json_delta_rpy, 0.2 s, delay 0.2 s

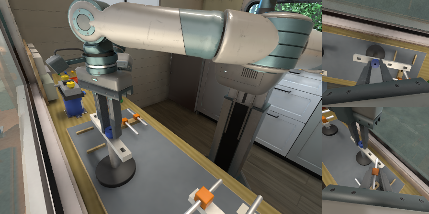R 685 -204 183, 45 32 -83, 60 -80 1, 23. L 735 -70 166, -1 0 -100, 29 -96 -1, 30. Base. Camera 872 259 436, -61 -62 -49, -73 68 5

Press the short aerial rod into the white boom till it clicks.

{"right": {"position": {"x": 9.5, "y": 2.5, "z": 1.1}, "rotation": {"roll": 0.1, "pitch": 0.1, "yaw": -8.3}, "grip": 0.00}, "left": {"grip": 0.00}}
